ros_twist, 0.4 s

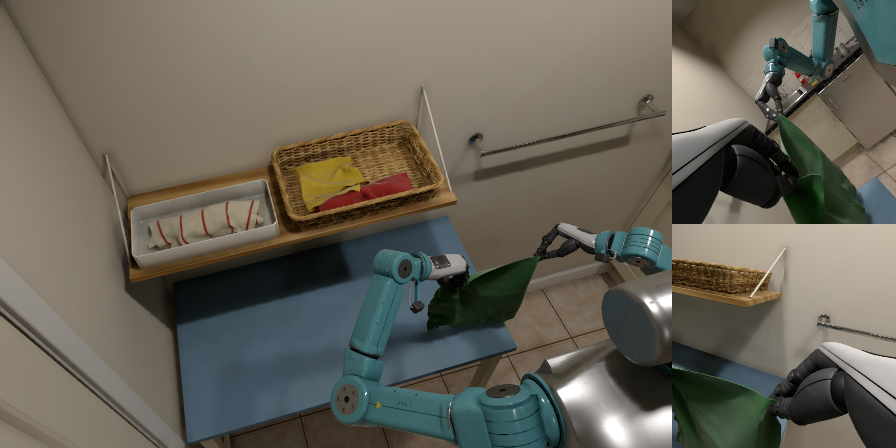R 414 -86 347, 7 57 -82, 100 0 9, 0, tips 15 44 124, 22 50 126, 5 47 125. L 407 141 339, 4 -34 -94, -10 93 -34, 0, tips 15 -45 122, 22 -54 125, 3 -51 123. Base. Camera -132 550 1386, 60 -14 -79, -27 -96 -3

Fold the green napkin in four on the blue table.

right_twist: {linear: {x: -0.001, y: 0.000, z: -0.043}, angular: {x: 0.00, y: 0.00, z: 0.00}}
right_gripper: {position: 0.000}
right_thumb: {thumb_x: 0.000, thumb_y: 0.000, thumb_z: 0.000}
right_index: {index_x: 0.000, index_y: 0.000, index_z: 0.000}
right_middle: {middle_x: 0.000, middle_y: 0.000, middle_z: 0.000}
left_twist: {linear: {x: -0.001, y: 0.000, z: -0.044}, angular: {x: 0.00, y: 0.00, z: 0.00}}
left_gripper: {position: 0.000}
left_thumb: {thumb_x: 0.000, thumb_y: 0.000, thumb_z: 0.000}
left_index: {index_x: 0.000, index_y: 0.000, index_z: 0.000}
left_middle: {middle_x: 0.000, middle_y: 0.000, middle_z: 0.000}
cmd_vel: {linear: {x: 0.000, y: 0.000}, angular: {z: 0.000}}
